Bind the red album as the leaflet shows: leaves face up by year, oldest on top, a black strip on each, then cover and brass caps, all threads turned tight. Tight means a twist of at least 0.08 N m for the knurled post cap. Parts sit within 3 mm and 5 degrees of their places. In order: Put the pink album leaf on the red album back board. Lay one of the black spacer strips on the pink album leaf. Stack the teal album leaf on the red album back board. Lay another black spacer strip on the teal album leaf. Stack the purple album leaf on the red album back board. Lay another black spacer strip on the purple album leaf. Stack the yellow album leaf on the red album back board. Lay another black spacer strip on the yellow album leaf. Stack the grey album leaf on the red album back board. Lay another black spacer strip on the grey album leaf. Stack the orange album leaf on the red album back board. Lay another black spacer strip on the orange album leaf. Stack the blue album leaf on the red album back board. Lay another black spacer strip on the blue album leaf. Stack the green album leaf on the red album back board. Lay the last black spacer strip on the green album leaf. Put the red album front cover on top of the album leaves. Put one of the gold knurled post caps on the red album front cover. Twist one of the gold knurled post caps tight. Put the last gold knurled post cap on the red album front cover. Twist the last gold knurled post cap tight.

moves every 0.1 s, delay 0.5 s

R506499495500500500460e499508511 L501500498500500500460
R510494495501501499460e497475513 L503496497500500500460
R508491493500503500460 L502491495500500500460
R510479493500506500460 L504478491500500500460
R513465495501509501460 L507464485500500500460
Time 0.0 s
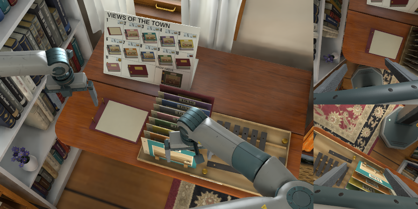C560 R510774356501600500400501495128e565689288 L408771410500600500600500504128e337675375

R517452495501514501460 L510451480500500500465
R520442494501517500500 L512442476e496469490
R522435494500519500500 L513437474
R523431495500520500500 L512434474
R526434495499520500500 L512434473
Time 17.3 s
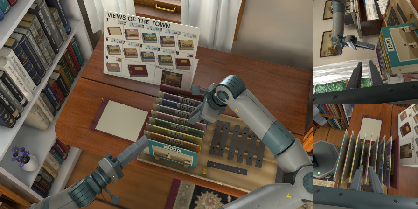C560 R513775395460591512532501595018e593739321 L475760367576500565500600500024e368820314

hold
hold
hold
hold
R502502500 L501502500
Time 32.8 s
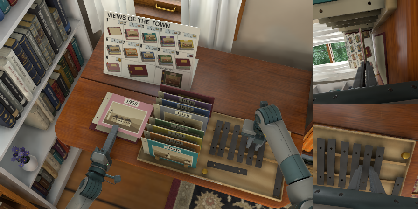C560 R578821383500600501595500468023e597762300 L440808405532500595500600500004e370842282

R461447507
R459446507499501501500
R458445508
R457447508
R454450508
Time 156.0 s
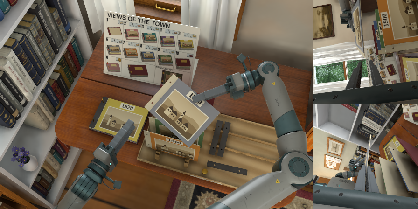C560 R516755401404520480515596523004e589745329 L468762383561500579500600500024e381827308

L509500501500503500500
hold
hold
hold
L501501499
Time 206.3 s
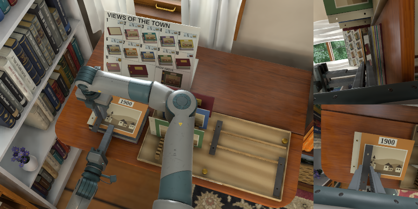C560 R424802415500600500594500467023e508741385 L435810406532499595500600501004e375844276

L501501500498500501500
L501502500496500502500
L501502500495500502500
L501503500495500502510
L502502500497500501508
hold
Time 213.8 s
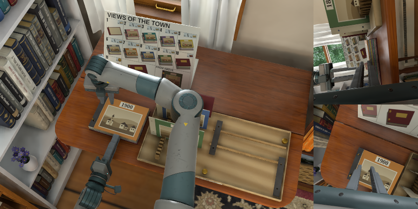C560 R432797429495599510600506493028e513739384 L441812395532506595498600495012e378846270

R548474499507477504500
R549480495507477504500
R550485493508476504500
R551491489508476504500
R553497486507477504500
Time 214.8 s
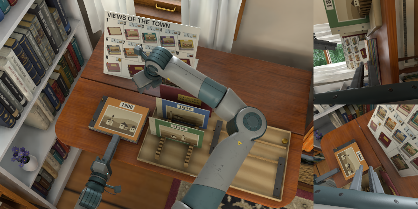C560 R472774427473594521579510560019e557735365 L441812395532506595498600495012e379846269

R548504484507479503500
R541503486506482503500
R533503488505486502500
R524503492503490502500
R517502494502493501500
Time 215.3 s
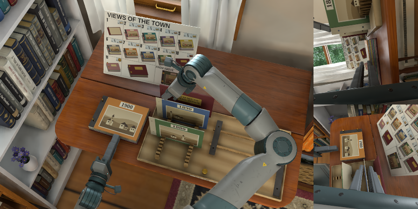C560 R496775419459589519551505586019e580740343 L441812395532506595498600495012e379846269

hold
hold
hold
hold
hold
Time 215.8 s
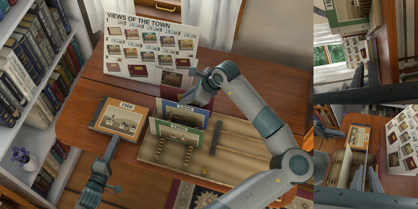C560 R508775414453587517534500594019e586741333 L441812395532506595498600495012e379846269

hold
R501502500
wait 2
R502506500
R502511500
R501519500
R501526500
R501531500
R502531499
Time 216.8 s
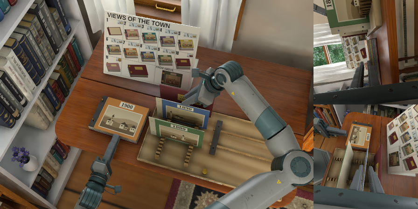C560 R510775413453587516532499595019e587741332 L441812395532506595498600495012e379846269

R501525499
R501518499
hold
R502506500
hold
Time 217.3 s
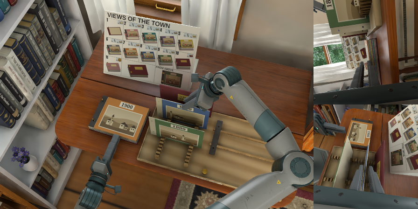C560 R510784414453587516531500595019e588742331 L441812395532506595498600494012e379846269

hold
hold
R501501500500500500481
hold
hold
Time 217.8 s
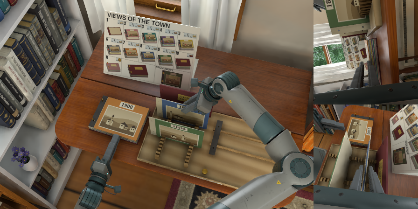C560 R510790414453587516532499595019e588743330 L441812395532506595498600495012e379846269

hold
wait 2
R501498500
R501494499
R501484499
R502474499
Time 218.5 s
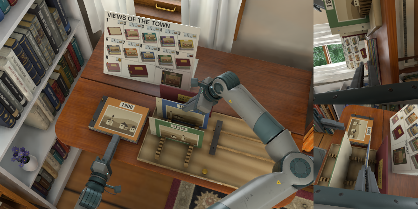C560 R510790414453587516532500595004e588744330 L441812395532506595498600495012e379846269

R502460500
R501449500e488488517
R501439500e486485521
R501434500e483483525
R501433499499500501500e481483527
R502436499498500502500e480481527 L501501500
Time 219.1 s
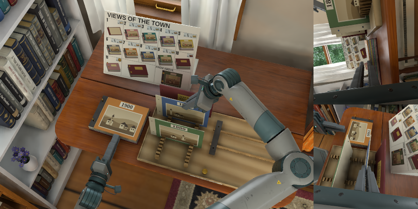C560 R510784413453587516532499595004e588743330 L441812395532506595498600495012e379846269

R502446497495501503500
R503457496493502505500
R503473494489504508500
R504486493485505510500
R505496492483506512500
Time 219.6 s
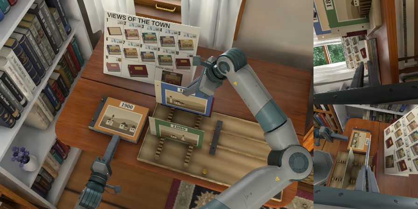C560 R510755414453587515532500595004e584737337 L441812395532506595498600495012e379846269

R505502492481506513500 L501500499500500500512
R505504492480507513500 L501497498
R505505492480507513500 L500492497
R506505492480507513500 L500481496
R506505492480507514500 L500468495501500500500
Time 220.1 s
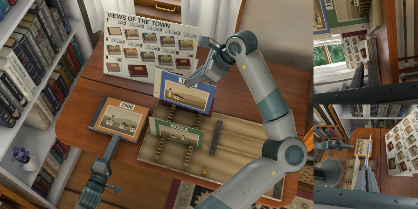C560 R511742411443582504536520591004e581734341 L441812395532506595498600494012e379846269

R506506492480507514500 L500452495502500500500
R506508492480507514500 L501442497502500499500
R506511493480506513500 L501433498503500499500
R506513493480506513500 L503431498503501499500
R506514494480507513500 L510435496503503499500e498482543
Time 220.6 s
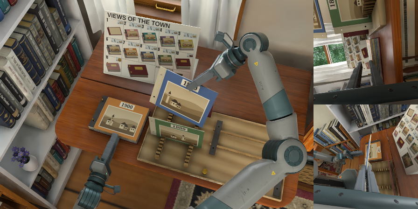C560 R512744408429570490537549579004e581736341 L440808394532506595498600495024e378846270

R506515494480507513500 L519442494503506499500e499481541
R507515494480507514500 L534453489502511499500e497481536
R507515495480507514500 L548464483501516499500e494481532
R507515495480507514500 L561475478501520500500e492482528
R507515495480507513500 L569482475501523500500e492483526
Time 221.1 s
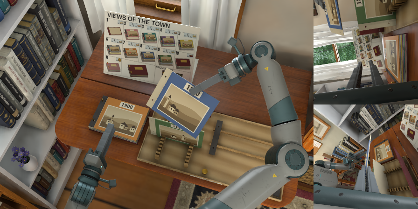C560 R514747405415549481531576557004e584740338 L440782393533502595499600498024e379841284

R508515496481507513500 L571486476500524500500e492482526
R508515496481506512500 L570488477500525500500e492480526
R507513497484505511500 L562490482500522500500
R506512497486504509500 L551493488500518500500
R504508498490503507500 L536496495500513500500
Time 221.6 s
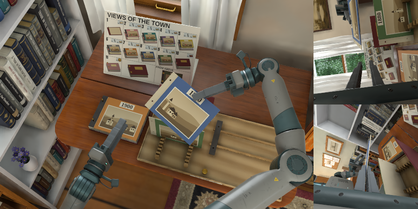C560 R516754402405522480516595526004e587745331 L460764386553499585500600501024e383831301

R504506499493502505500 L523499499500508500500
L512500501
L506501501500502500500
L503501500
hold
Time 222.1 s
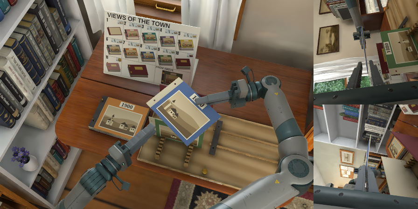C560 R518759401401503484502600503004e589747328 L484759378575500566500600501024e385824311

hold
L503501501
L506501504
L511501508
L516501512
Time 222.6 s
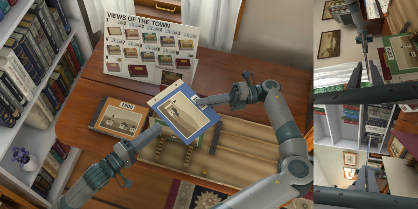C560 R518759401401500485500600500004e589747328 L487759379578500563500600500024e385822313

L519502515
L519501515
L516501512
L512501508e494494507
hold
hold
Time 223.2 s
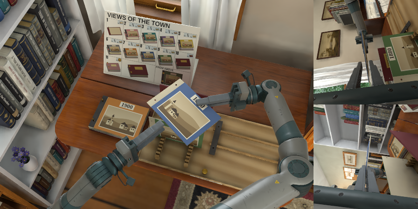C560 R518759401401500485500600500004e589747327 L490759381578499563500600500024e388820315

hold
hold
L501501500500500500476
hold
hold
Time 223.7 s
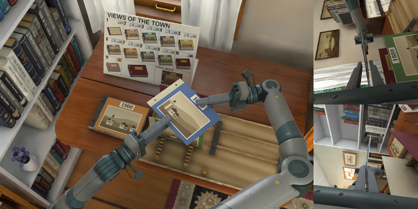C560 R518759401401500485500600500004e590747327 L495759386578500563500600500024e390818317

hold
hold
hold
R501502500500500500522
hold
hold
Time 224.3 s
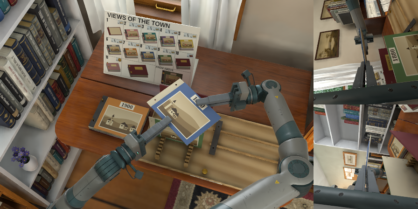C560 R518759401401500485500600500004e590747327 L495759386578500563500600500004e390818317

hold
R504501500
R508501500
R516502501 L500501500
R526503501500501499500 L498501501500499500500
R535505498500501496500 L492502503500497500500
R543507493500502492500 L484504505500494500500
R547511485499503487500 L475505508501492500500
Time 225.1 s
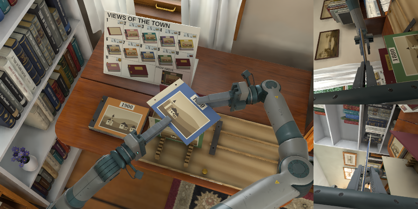C560 R518759401401500485500600500026e590747327 L495759386578500563500600500004e390818317

R548514477499505482500 L466507511501490500500
R547517471499505479500 L457508514500487500500
R547518468499506477500 L449509516500484500500e482518481
R547519467499506476500e516484452 L443510517500482500500e483519478
R548519466500506475500 L440511518501482500500e483519478
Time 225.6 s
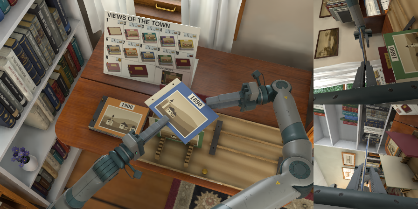C560 R529760400401504487504600500026e590747326 L492760387576500565500600500004e389818316

R549519465500506475500 L440512518501482500500e483517478
R550519465499506476500 L441514518500482500500
R550518466499506476500 L446518516500483500500
R550518466499506476500 L453523514500486500500
R550517465499506475500 L463531511500488500500
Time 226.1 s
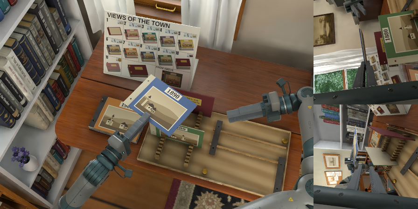C560 R548766388406533494533594497026e597740310 L474763393562500578500600500004e385824310

R550517465499506475500 L472538508501491500500
R550516465499506476500 L481546505501494500500
R550517466499506476500e498480458 L489552503500496500500
R547520468499506476500e497482460 L495555501500498500500
R541527473499506476500 L499554500
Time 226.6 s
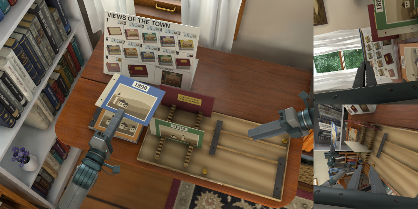C560 R568774373423564502563577491026e600734291 L450769401541500591500600500004e381831302

R533535480499506477500 L501550499
R524544487499505478500 L502543499
R517552493499505479500 L502535499
R512557497499505479500e497489492 L501526499e495506484
R509555498500505481500e498491498 L501518500e495504488
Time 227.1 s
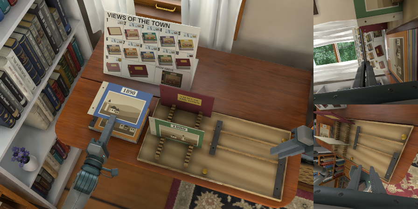C560 R590781357454588506587547481026e600725271 L441790404532500595500600501004e378841285

R507549499500504483500e499493502 L501512500
R505539499501504487500 L501507500
R504528500501503490500
R503518500
R502510500
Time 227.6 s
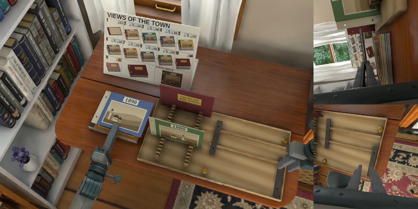C560 R598799352482598506595519474026e599722266 L441805404532499595500600501004e379844278

R501505500500500499500
hold
hold
hold
R502504500500500500474
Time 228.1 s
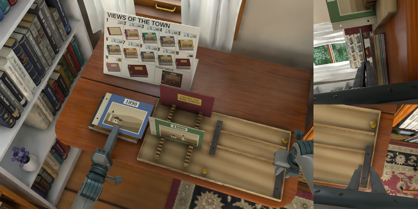C560 R599814352501600506595501469026e599721268 L441808404532500595500600500004e380844276

R502507500
R502511500
R502515499
R502516499
R502516499
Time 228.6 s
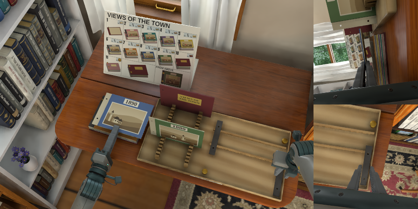C560 R599815352502600506595500469026e599721269 L441808404532500595500600500004e380844276

R502512500
hold
R501505500500500501500
hold
hold
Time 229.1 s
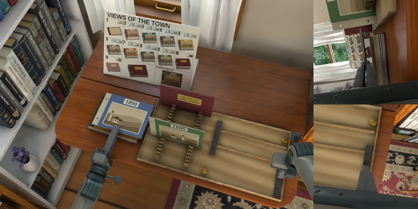C560 R600819352502600506595500469000e599722270 L441808404532500595500600500004e380844276

R500503500
R498503501
R496503501
R494503502
R493503502
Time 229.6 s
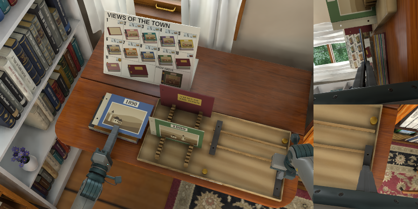C560 R600821352502600506595500469000e599722271 L441808404532500595500600500004e380844276

R493503502
R494503502
R496503502
hold
R499503501
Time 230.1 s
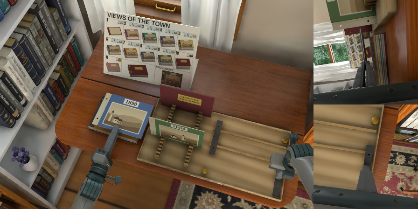C560 R598821353502600506595500469000e599722271 L441808404532500595500600500004e380844276

hold
R500500500
R500497500500500500527
R501495499
R501493499
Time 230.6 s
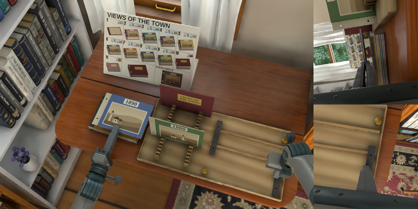C560 R596821353502600506595500469000e599722272 L441808404532500595500600500004e380844276

hold
hold
hold
hold
R503502499500500501473
R504503499
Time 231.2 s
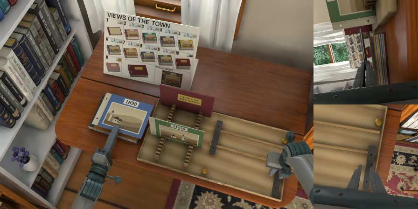C560 R596819353502600506595500469027e599721272 L441808404532500595500600500004e380844276

R506505499
R507507498e500502496
R507508498e500502496
R507508499e500501496
R505507499e499497499
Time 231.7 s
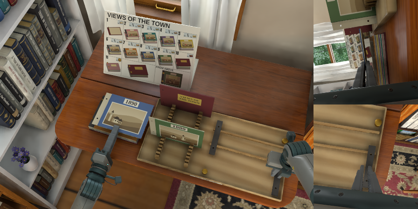C560 R596819353502600506595500469000e599721271 L441808404532500595500600500004e380844276

hold
hold
R501503500
hold
R500503501
